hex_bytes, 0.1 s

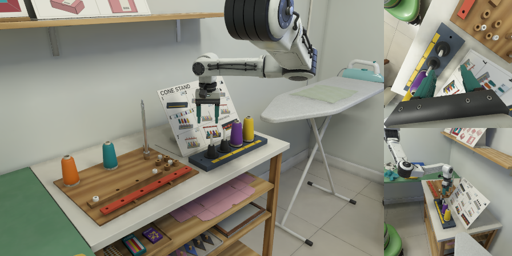R 55 427 1140, 0 100 0, -100 0 6, 59. Base. Camera 1396, -1 38 93, 100 2 0

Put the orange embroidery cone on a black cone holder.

89290580D8008008005EE800800800
